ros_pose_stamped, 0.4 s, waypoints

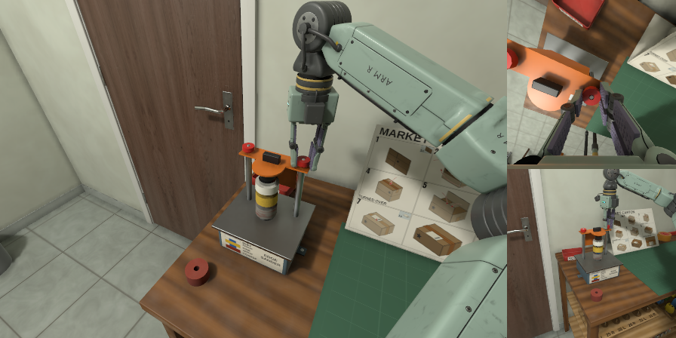R 687 94 261, 0 -1 -100, 33 -94 0, 27. Base. Head 22 35. Camera 237 32 545, 76 30 -58, 37 -93 0
pose: {position: {x: 0.6866, y: 0.0944, z: 0.2607}, orientation: {x: 0.986, y: 0.166, z: -0.002, w: 0.003}}
gripper: {position: 0.0270}
base: {forward: 0.0000, left: 0.0000, turn_left: 0.000}
head: {pan: 0.379, tilt: 0.618}

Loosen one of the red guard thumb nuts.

pose: {position: {x: 0.6872, y: 0.0955, z: 0.2597}, orientation: {x: 0.805, y: 0.593, z: -0.002, w: -0.002}}
gripper: {position: 0.0241}
base: {forward: 0.0000, left: 0.0001, turn_left: 0.000}
head: {pan: 0.377, tilt: 0.618}
